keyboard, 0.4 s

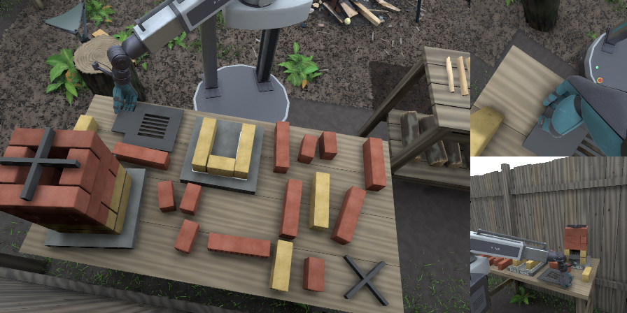R -436 964 674, -26 62 -74, 10 78 62, 23, tips 15 29 122, 21 66 123, 4 66 122, -12 67 119, -27 68 108. Base. Camera 990, 4 90 44, 100 -4 0

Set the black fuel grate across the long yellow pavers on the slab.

> a1 r8 s6 k2 q1 j2
